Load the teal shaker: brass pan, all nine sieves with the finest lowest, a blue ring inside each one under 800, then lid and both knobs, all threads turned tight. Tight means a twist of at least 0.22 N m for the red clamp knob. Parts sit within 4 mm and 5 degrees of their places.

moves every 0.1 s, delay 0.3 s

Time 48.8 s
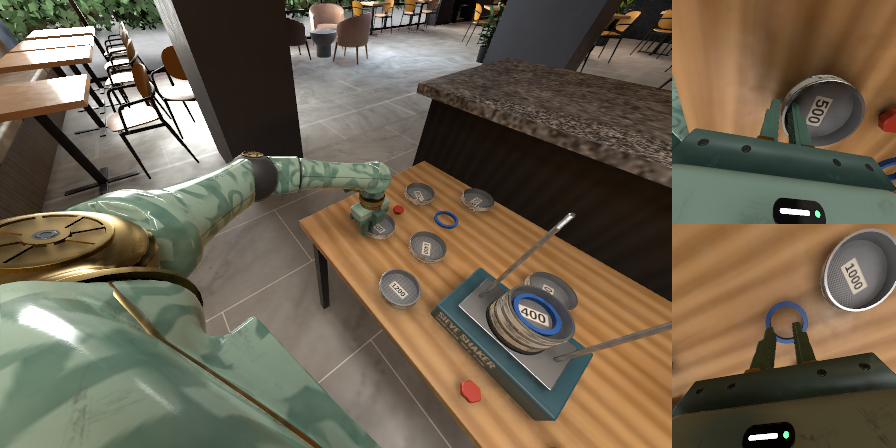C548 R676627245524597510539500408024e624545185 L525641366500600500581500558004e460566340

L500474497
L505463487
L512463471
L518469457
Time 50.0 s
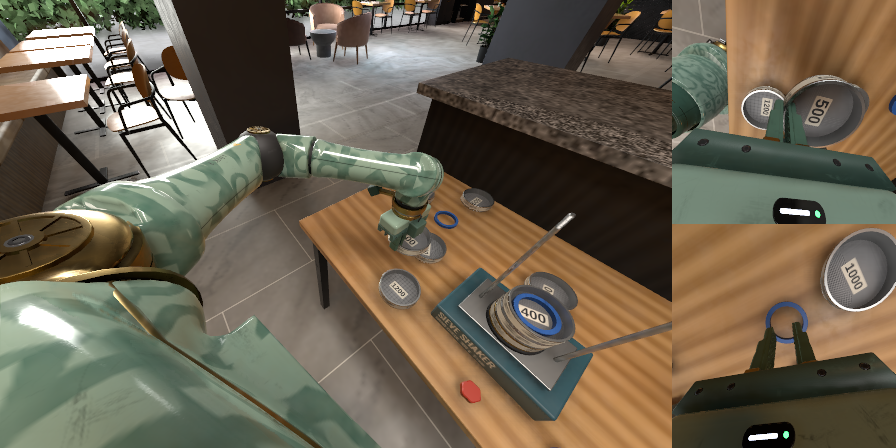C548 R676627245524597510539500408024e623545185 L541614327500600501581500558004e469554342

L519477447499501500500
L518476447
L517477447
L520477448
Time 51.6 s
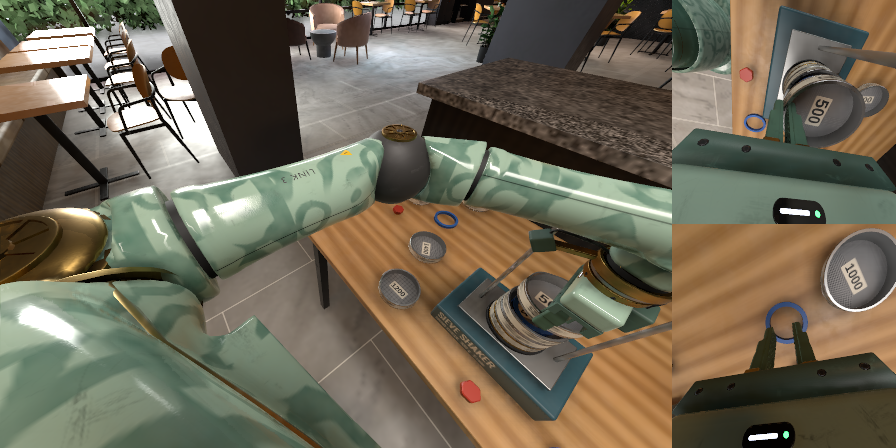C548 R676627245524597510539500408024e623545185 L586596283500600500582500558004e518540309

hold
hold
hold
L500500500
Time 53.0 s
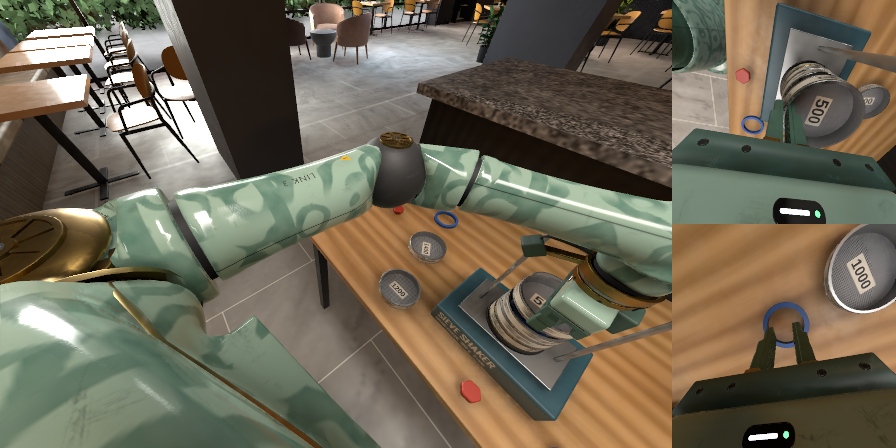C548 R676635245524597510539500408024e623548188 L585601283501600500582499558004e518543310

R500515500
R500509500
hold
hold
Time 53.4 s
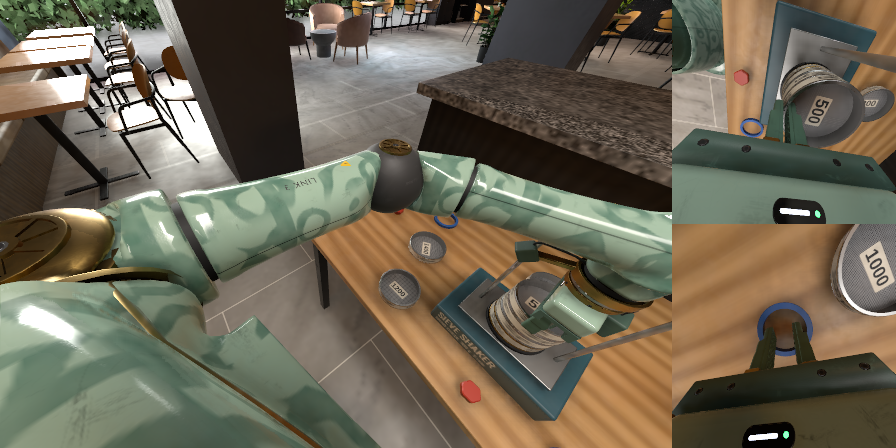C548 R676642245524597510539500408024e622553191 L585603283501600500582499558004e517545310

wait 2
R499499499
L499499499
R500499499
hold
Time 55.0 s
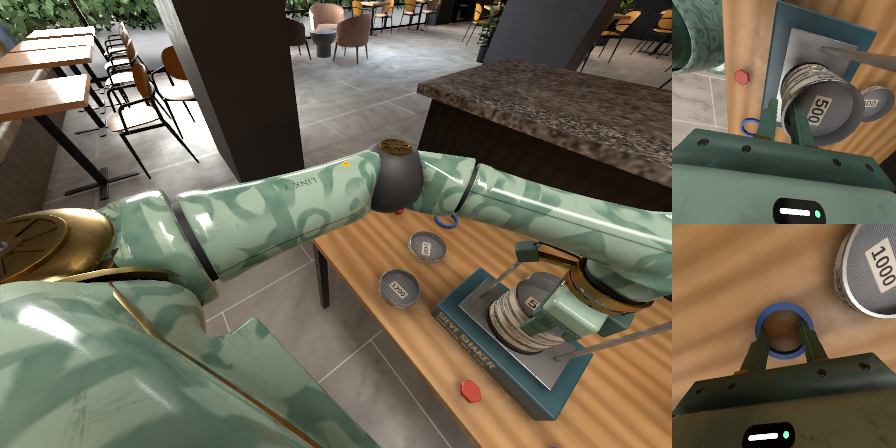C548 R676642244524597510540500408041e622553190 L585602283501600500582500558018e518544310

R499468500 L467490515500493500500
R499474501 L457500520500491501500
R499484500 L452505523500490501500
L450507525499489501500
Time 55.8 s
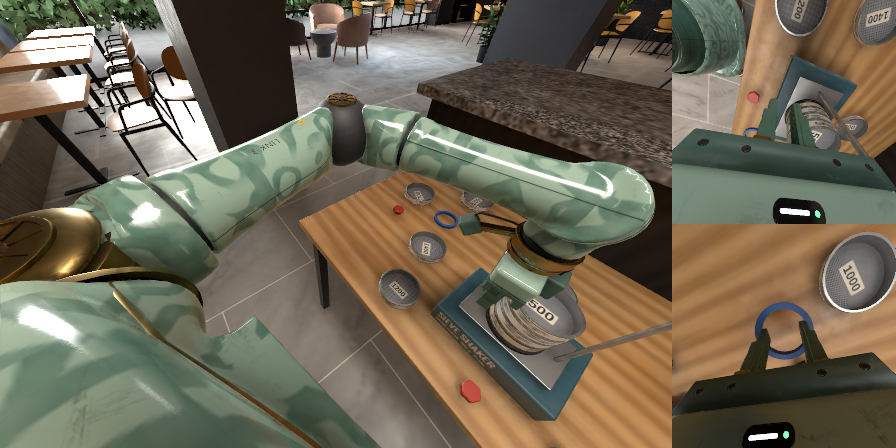C548 R676626244524597510540500408041e623545185 L561596294501600500570499572018e495537332

L453505531500489501500
L453505531500490501500
L453505531500489502500
L454505530500489501500
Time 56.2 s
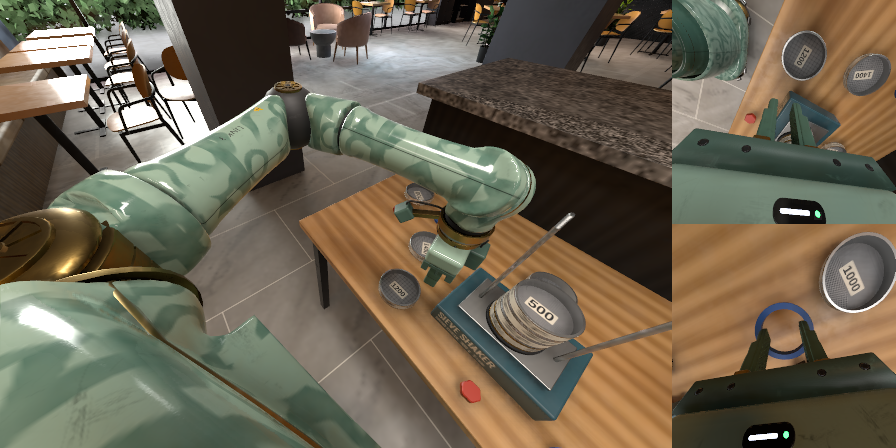C548 R676626244524597510540500408041e624545185 L542598306502600500558499582018e475538342

L454505531500489501500
L453505531500489501500
L454505530500490501500
L454505530500490501500
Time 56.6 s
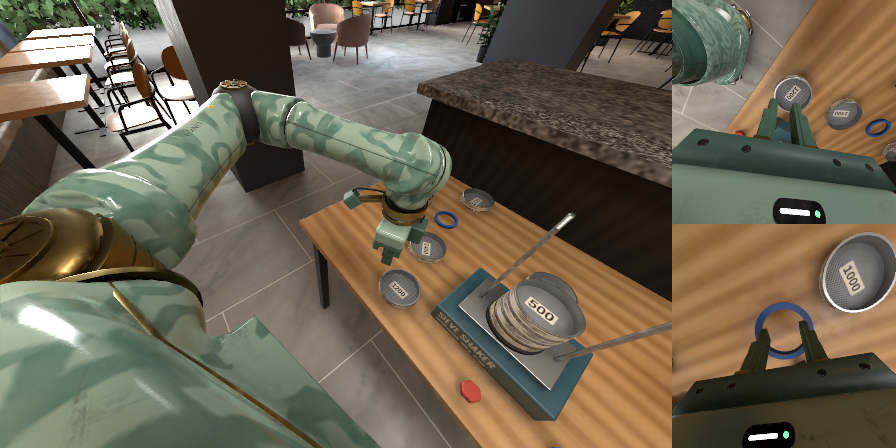C548 R676626244524597510540500408041e623545185 L521600320501600500543500590018e452539345

L454505530500489501500
L454505530501489501500
L458504527501490501500
L467503522500492501500
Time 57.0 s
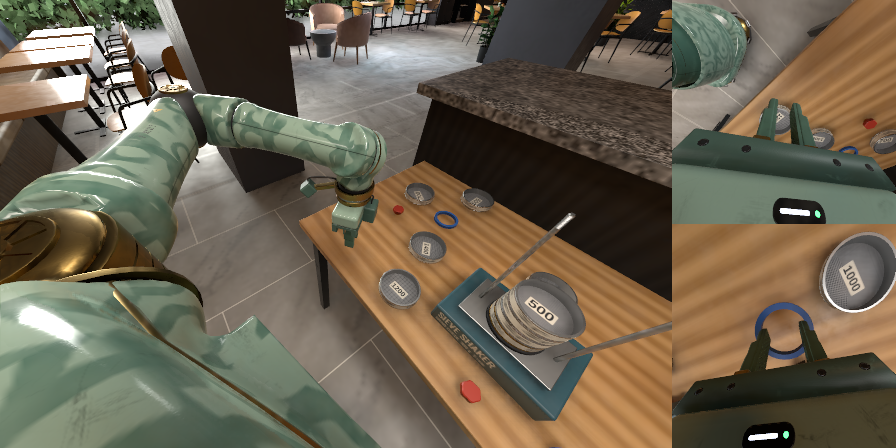C548 R676626244524597510540500408041e623545185 L502602333501600500529500596018e430540341

L478502515500495501500
hold
hold
hold
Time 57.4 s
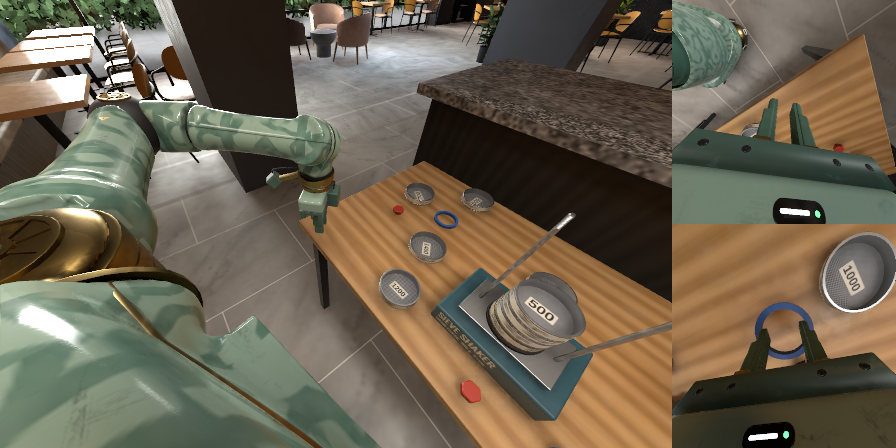C548 R676626244524597510540500408041e624545185 L489604341500600500518500598018e416540336

hold
hold
B500501499
B501501498
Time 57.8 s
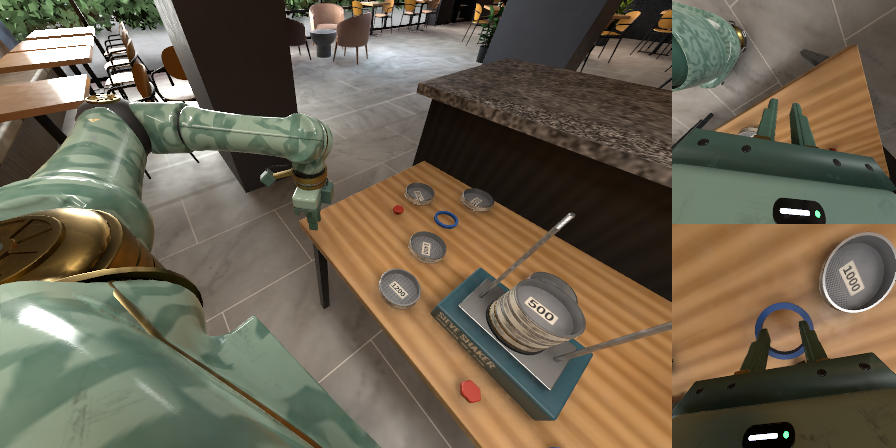C548 R676626244524597510540500408041e624545185 L487604342500600500517500598018e416540336

L499500500 B501502496
B501503494
B502505492
B503506491
B503507489
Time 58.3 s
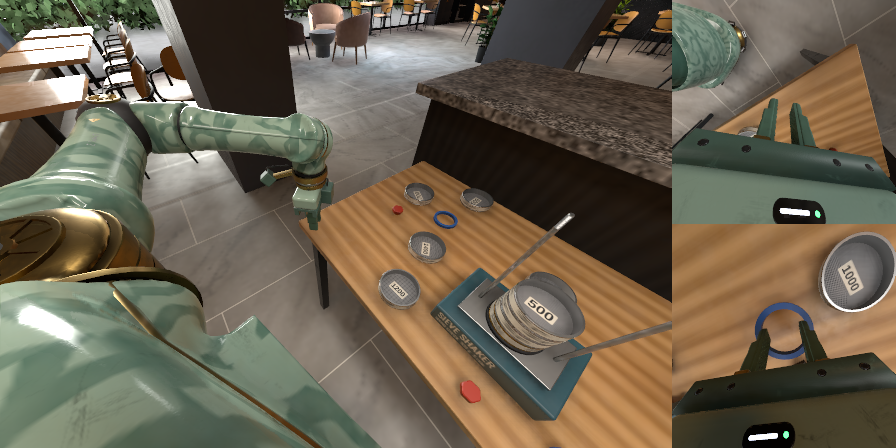C548 R676626244524597510540500408041e623545185 L487604342500600500517500598018e416540336

B503507487
B504508486
B504508486
B504509484
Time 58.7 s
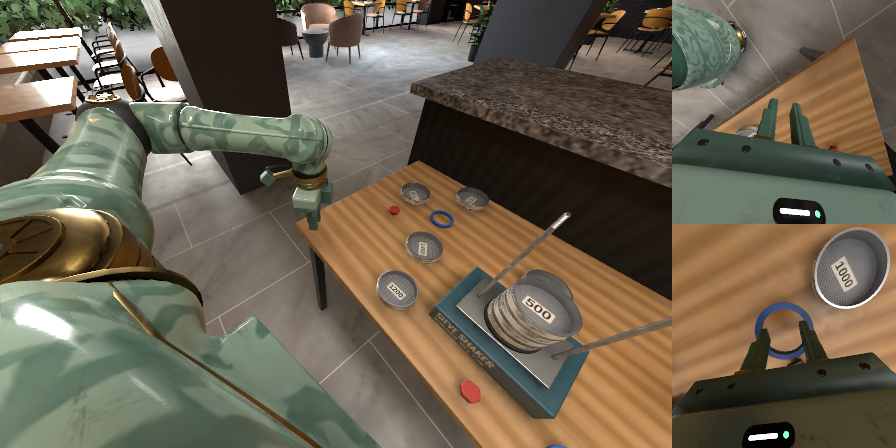C548 R676626244524597510540500408041e624545185 L487604342500600500517500598018e416540336

B504509483
B505510483
B505510483
B505510483
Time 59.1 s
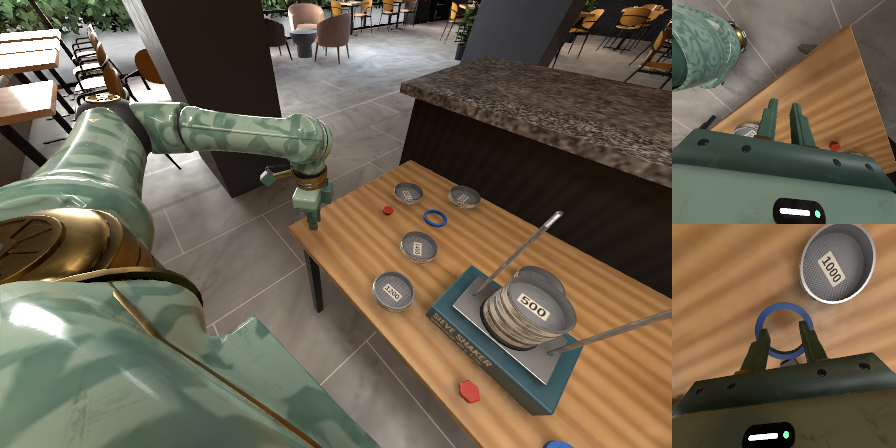C548 R676626244524597510540500408041e623545184 L487604342500600500517500598018e416540336

B505510482
B505510482
B505510483
B504510484
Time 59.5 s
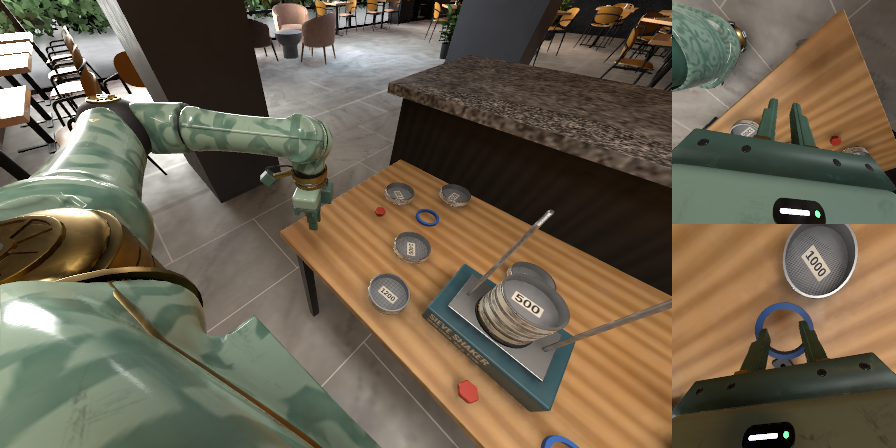C548 R676626244524597510540500408041e623545184 L487604342500600500517500598018e417540337

B504509484
B504508484
B504507487
B503507488
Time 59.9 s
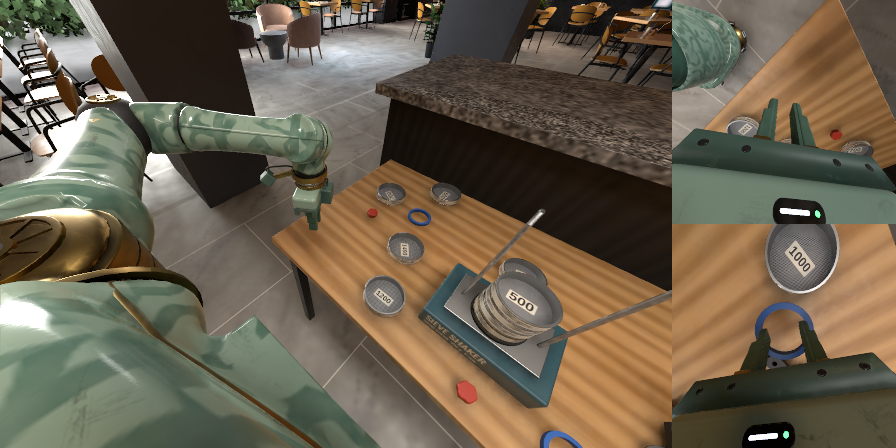C548 R676626244524597510540500408041e624545185 L487604342500600500517500598018e416540336

B503507489
B503506490
B502505492
B502504493
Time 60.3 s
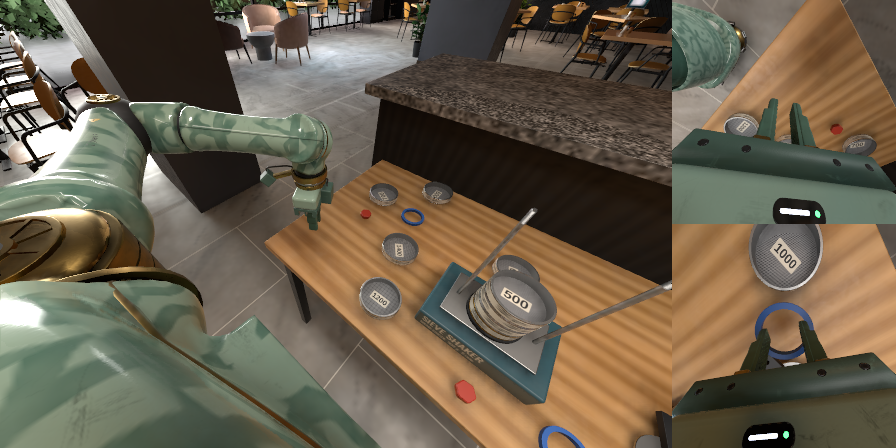C548 R676626244524597510540500408041e623545185 L487604342500600500517500598018e416540336

B501503495
hold
hold
B501500499
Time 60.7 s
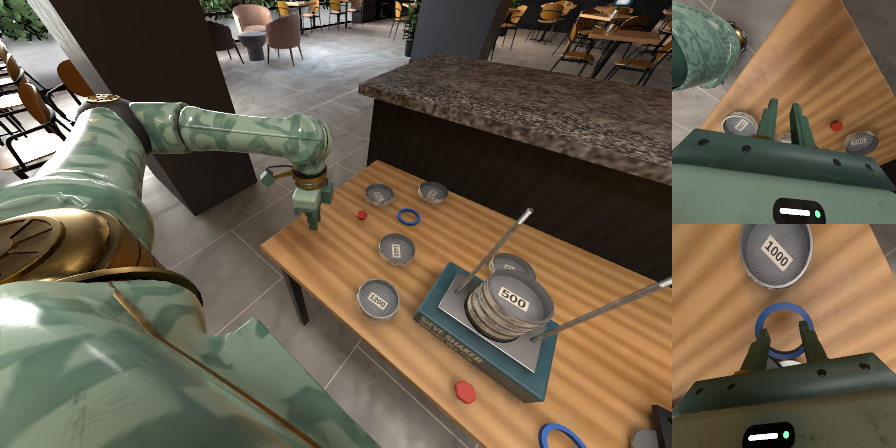C548 R676626244524597510540500408041e623545185 L487604342500600500517500598018e416540336

B501501497
B501503495
B502504493
B502505492
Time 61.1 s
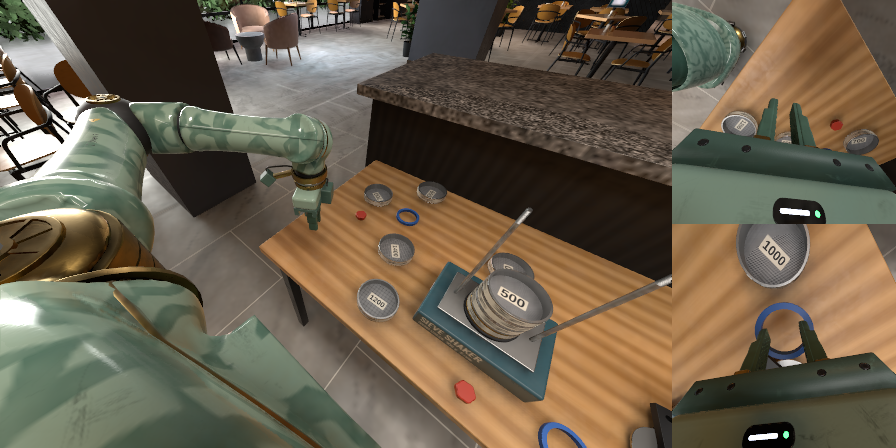C548 R676626244524597510540500408041e623545185 L487604342500600500517500598018e416540336

B503506491
B503506489
B503507487
B504508486
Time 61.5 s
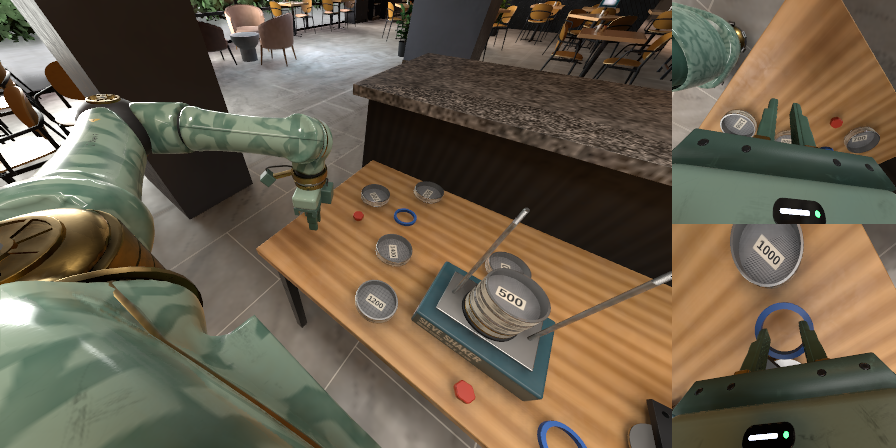C548 R676626244524597510540500408041e623545185 L487604342500600500517500598018e416540336

B504509485
B504509484
B505510483
B505510482
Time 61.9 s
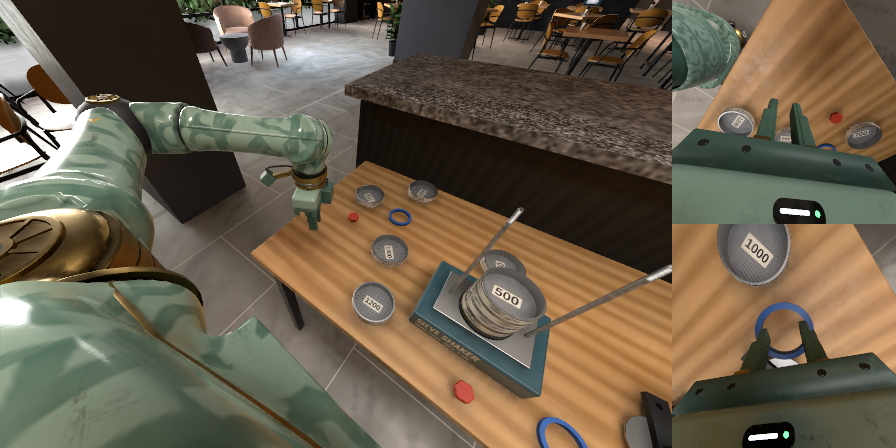C548 R676626244524597510540500408041e624545185 L487604342500600500517500598018e416540336

B505510483
B505510483
B505510483
B504510482
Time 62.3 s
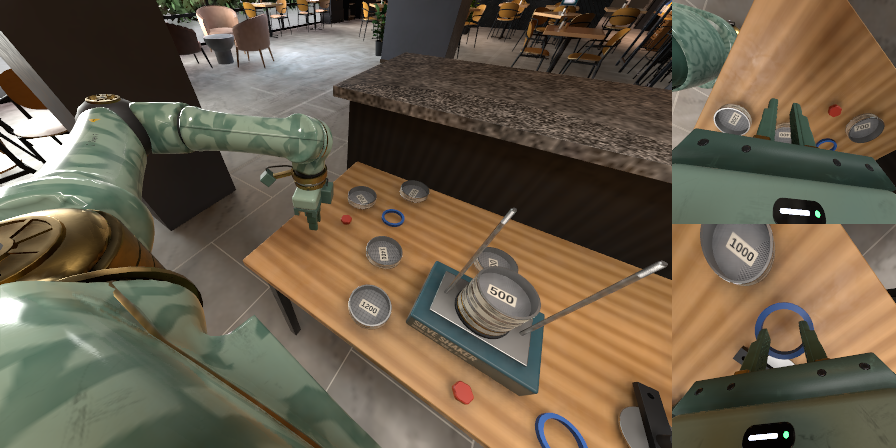C548 R676626244524597510540500408041e623545184 L487604342500600500517500598018e416540336

B504509483
B504509483
B504509485
B504509486
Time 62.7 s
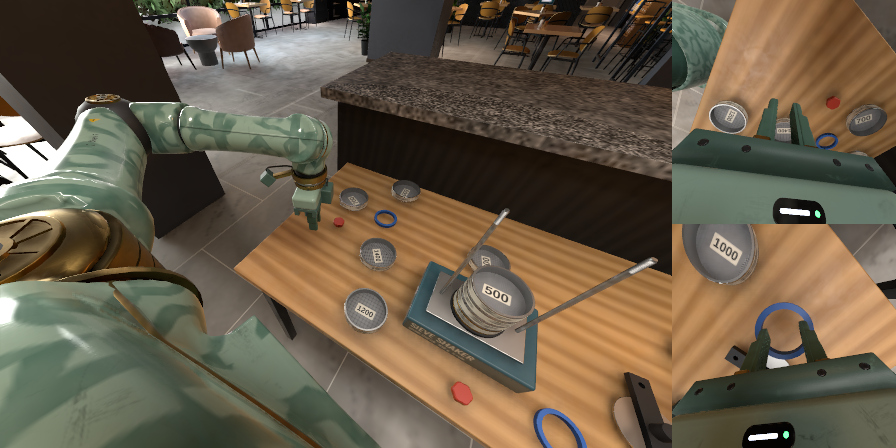C548 R676626244524597510540500408041e623545184 L487604342500600500517500598018e416540336

B504508487
B503506488
B503505490
B502505492
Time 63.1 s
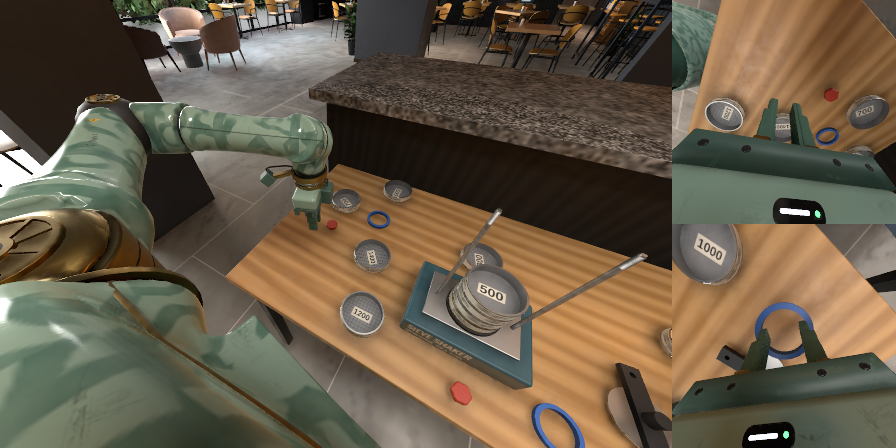C548 R676626244524597510540500408041e623545185 L487604342500600500517500598018e416540336

B502504493
B502503494
hold
B500501499
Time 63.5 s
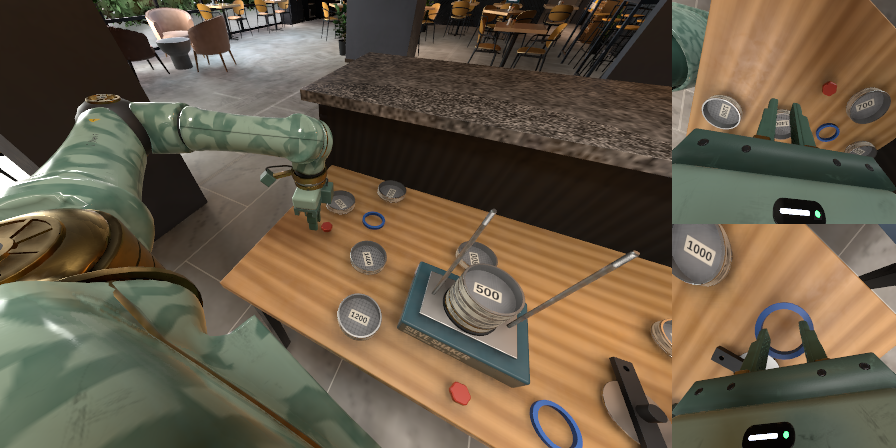C548 R676626244524597510540500408041e623545185 L487604342500600500517500598018e416540336

B500501499
B500502497
B501502496
B502503494
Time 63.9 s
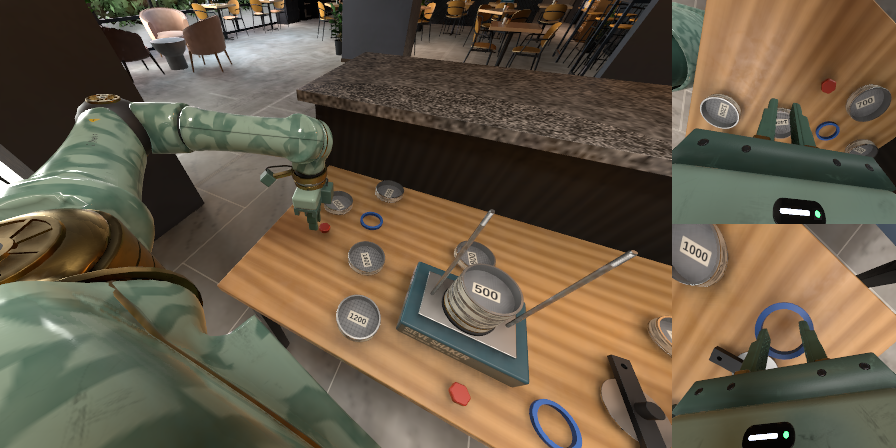C548 R676626244524597510540500408041e623545185 L487604342500600500517500598018e416540336

B502504493
B502506491
B503506489
B504507487
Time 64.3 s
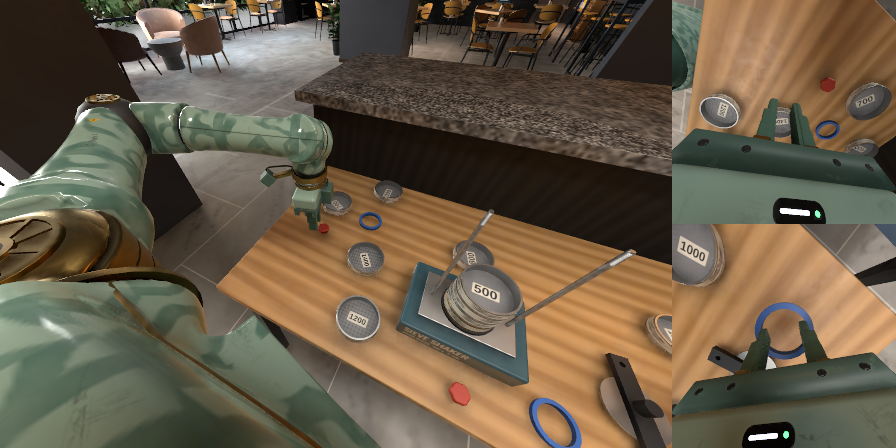C548 R676626244524597510540500408041e623545185 L487604342500600500517500598018e416540336

B504508487
B504509486
B504509484
B504509483
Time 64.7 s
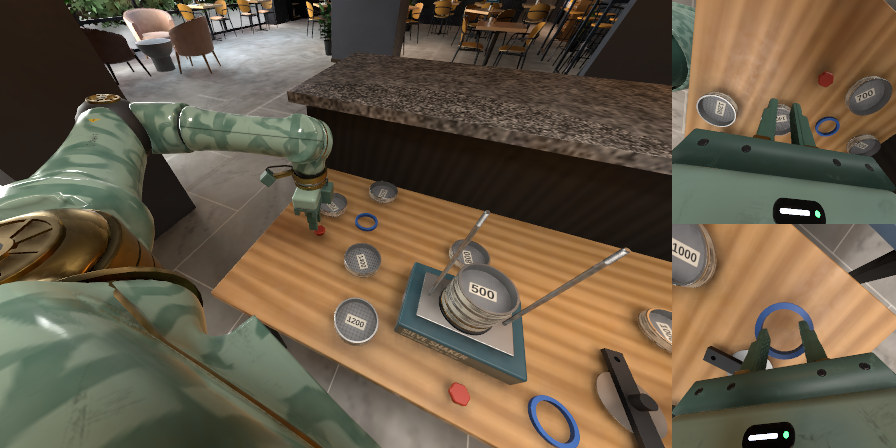C548 R676626244524597510540500408041e623545185 L487604342500600500517500598018e416540336

B505510483
B505510483
B505510483
B504510483
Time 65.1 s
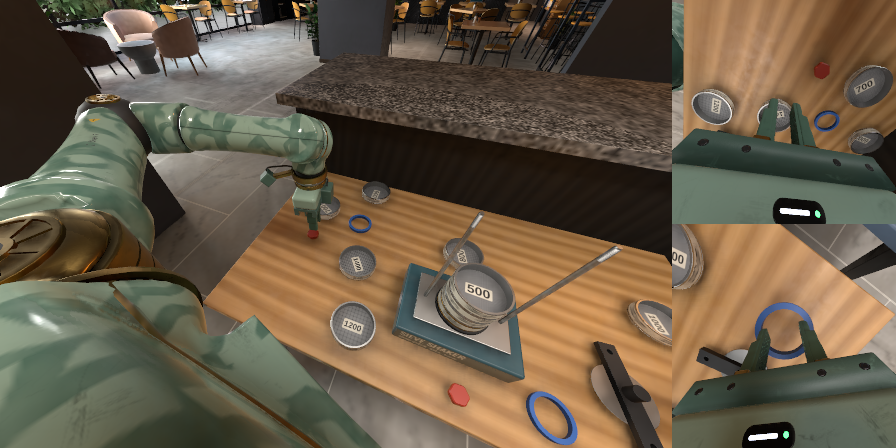C548 R676626244524597510540500408041e623545185 L487604342500600500517500598018e416540337

B504510482
B505510482
B505509483
B504509485
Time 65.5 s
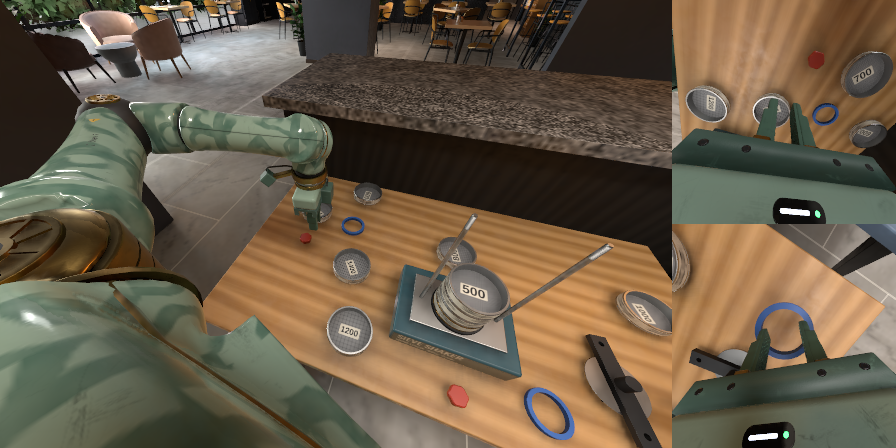C548 R676626244524597510540500408041e623545184 L487604342500600500517500598018e416540337

B504509485
B504508486
B503507488
B503506489
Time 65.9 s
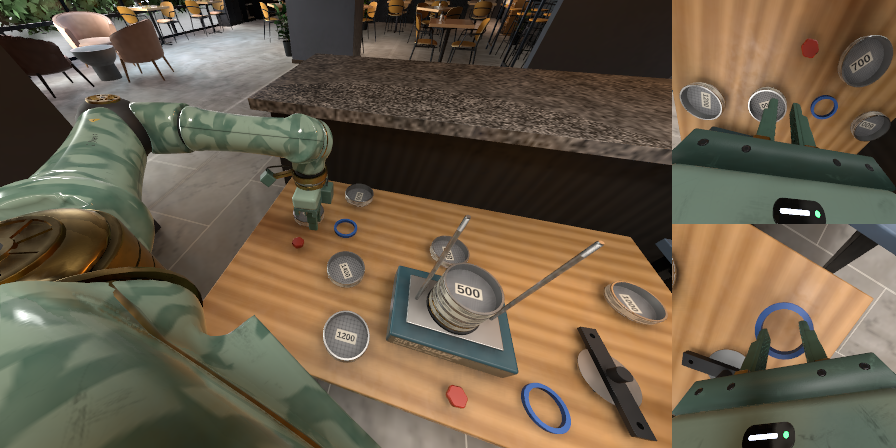C548 R676626244524597510540500408041e623545185 L487604342499600500517500598018e416540336

B503505490
B502505492
B501504494
B501502496
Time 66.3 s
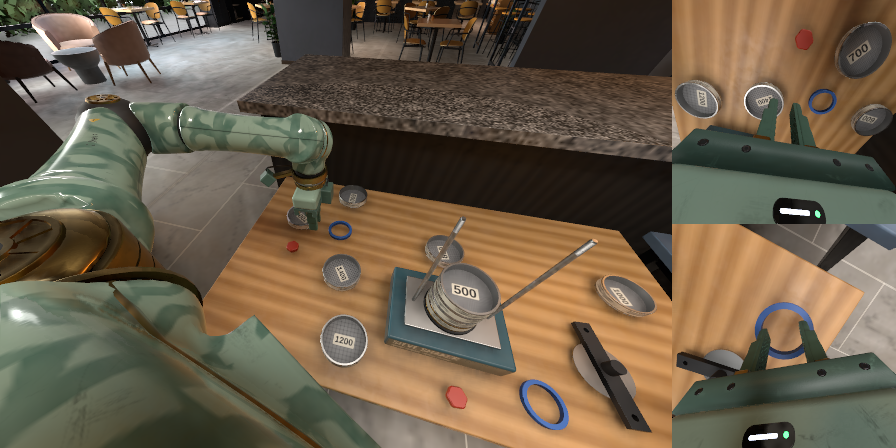C548 R676626244524597510540500408041e623545185 L487604342500600500517500598018e416540336

hold
B501502496
B504508486
B507515474
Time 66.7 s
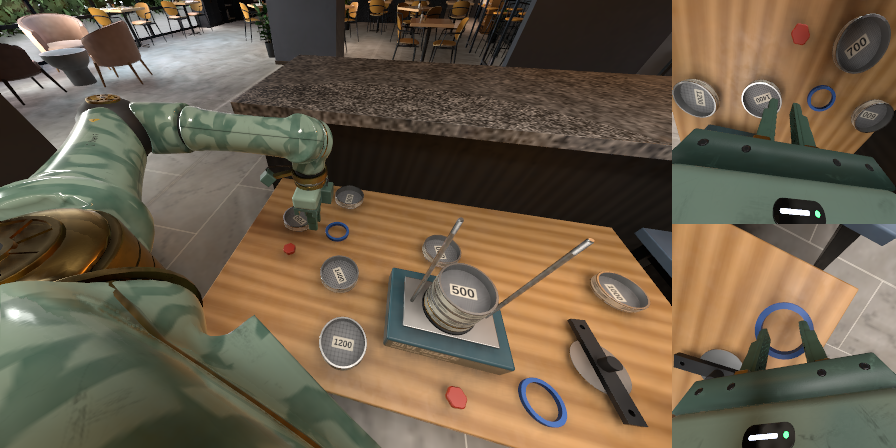C548 R676626244524597510540500408041e624545185 L487604342500600500517500598018e416540336

B508517471
B506512480
hold
hold
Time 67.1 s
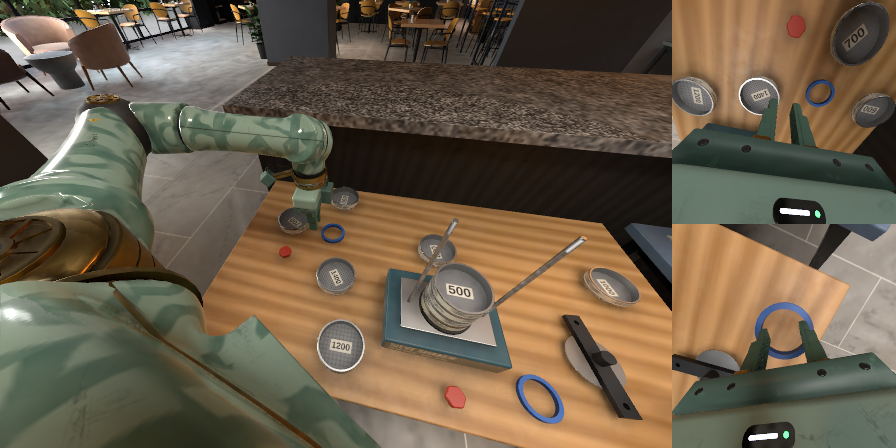C548 R676626244524597510540500408041e623545184 L487604342500600500517500598018e417540337

hold
R499499500
hold
hold
